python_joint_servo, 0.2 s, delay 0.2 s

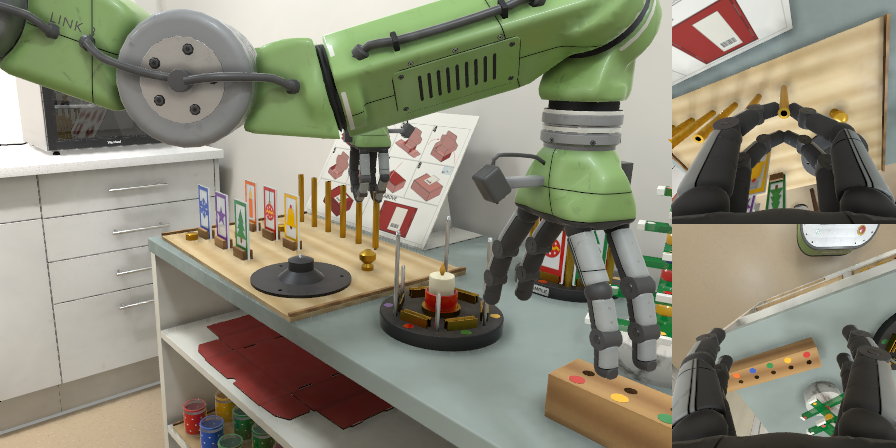R joints 18 -14 73 48 129 136 21, 484 -331 148, 0 0 -100, 0 100 0, 126, tips 18 -74 147, 18 74 147, -18 74 147, -18 -74 147. L joints 15 11 58 28 41 -119 112, 575 326 121, 0 0 -100, -8 -100 0, 6, tips 18 11 146, 18 -12 146, -18 -5 145, -18 6 145. Torso joints 820. Base. Camera 145 -712 353, 32 91 -25, 94 -33 1
right.servo_j([0.320, -0.251, 1.277, 0.838, 2.251, 2.372, 0.360])
right.gripper.move(0.126)
right.move_thumb(0.018, -0.074, 0.147)
right.move_index(0.018, 0.074, 0.147)
right.move_middle(-0.018, 0.074, 0.147)
right.move_ring(-0.018, -0.074, 0.147)
left.servo_j([0.254, 0.187, 1.009, 0.497, 0.707, -2.083, 1.946])
left.gripper.move(0.006)
left.move_thumb(0.018, 0.011, 0.146)
left.move_index(0.018, -0.012, 0.146)
left.move_middle(-0.018, -0.005, 0.145)
left.move_ring(-0.018, 0.006, 0.145)
torso.move(0.820)
base.move(0.000, 0.000, 0.000)

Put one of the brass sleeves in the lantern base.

left.servo_j([0.243, 0.178, 1.182, 0.436, 0.805, -2.246, 2.056])
left.gripper.move(0.000)
left.move_thumb(0.018, -0.006, 0.138)
left.move_index(0.018, 0.013, 0.134)
left.move_middle(-0.018, 0.016, 0.133)
left.move_ring(-0.018, -0.015, 0.133)
